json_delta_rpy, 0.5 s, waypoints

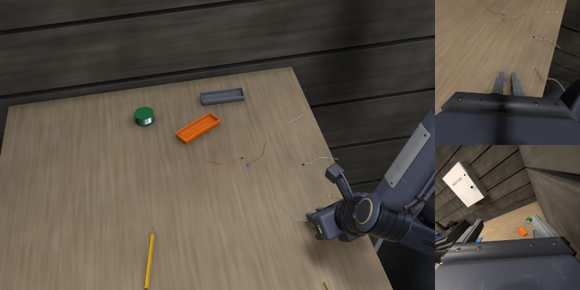R 465 -68 351, 58 81 -7, 73 -55 -41, 110. L 269 356 27, 63 -33 -70, -46 -89 0, 14. Camera 3 1052 903, 43 -60 -68, -84 -54 -5

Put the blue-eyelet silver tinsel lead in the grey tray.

{"right": {"position": {"x": -0.6, "y": -0.1, "z": -0.5}}, "left": {"position": {"x": -0.1, "y": 1.4, "z": -11.1}}}
